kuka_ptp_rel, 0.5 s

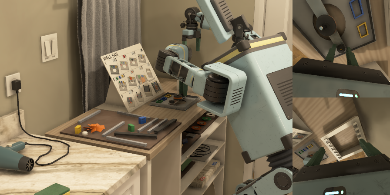R joints 148 26 -102 43 -74 105 -163, 659 -314 215, 0 0 -100, 0 -100 0, 110. L joints 134 -7 -99 66 103 -85 137, 533 -95 36, 0 0 -100, 92 -40 0, 32. Torso joints 303. Base. Camera -960 1743 706, 66 -69 -28, -72 -69 0

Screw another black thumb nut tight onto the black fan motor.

R: PTP_REL {A1 0.00, A2 -0.06, A3 0.00, A4 -0.10, A5 0.00, A6 0.02, A7 -0.05}
L: PTP_REL {A1 -0.25, A2 0.16, A3 0.38, A4 -0.02, A5 -0.13, A6 -0.03, A7 5.43}
L: GRIP(0.3)
